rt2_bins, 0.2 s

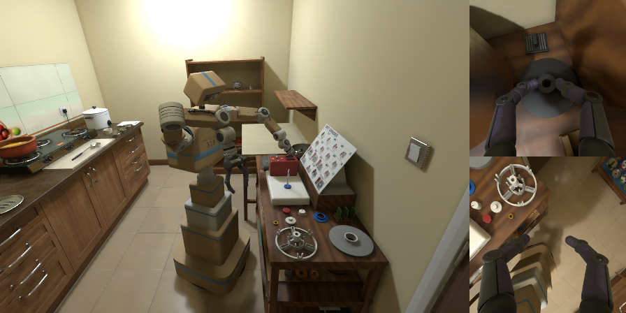R 400 -339 282, 31 -15 -94, -43 -90 0, 59, tips 0 -38 146, 0 38 147. L 584 448 21, 66 9 -74, 13 -99 0, 24, tips 0 19 145, 0 -22 146. Base. Camera 732 -1087 822, -38 82 -43, 91 41 -4

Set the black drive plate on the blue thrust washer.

0 128 128 128 128 128 128 133 128 128 128 128 128 128 128 128 129 128 128 128 237 128 128 128 128 128 127 128 128 128
